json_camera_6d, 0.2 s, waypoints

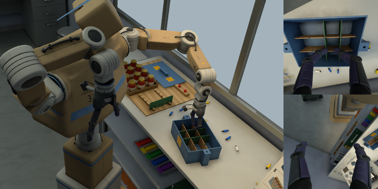R -123 98 1051, -7 80 60, 53 -48 70, 126, tips 0 -74 146, 0 74 147. L 276 163 1666, -6 81 58, -27 -58 77, 15, tips 0 17 146, 0 -15 147. Base. Camera 1222, 7 -80 -59
{"right": {"position": [-0.123, 0.098, 1.051], "rotation": [-0.847, -0.366, 0.386, 0.527, -0.476, 0.704], "gripper": 0.126, "thumb": [0.000, -0.074, 0.146], "index": [0.000, 0.074, 0.147]}, "left": {"position": [0.276, 0.163, 1.666], "rotation": [-0.961, 0.107, -0.253, -0.267, -0.576, 0.772], "gripper": 0.015, "thumb": [0.000, 0.017, 0.146], "index": [0.000, -0.015, 0.147]}, "base": [0.000, 0.000, 0.000]}

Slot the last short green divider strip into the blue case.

{"right": {"position": [-0.123, 0.097, 1.051], "rotation": [-0.847, -0.365, 0.387, 0.526, -0.476, 0.704], "gripper": 0.126, "thumb": [0.000, -0.074, 0.146], "index": [0.000, 0.074, 0.147]}, "left": {"position": [0.253, 0.129, 1.696], "rotation": [-0.946, 0.130, -0.298, -0.317, -0.577, 0.753], "gripper": 0.016, "thumb": [0.000, 0.017, 0.146], "index": [0.000, -0.015, 0.147]}, "base": [0.000, 0.000, 0.000]}
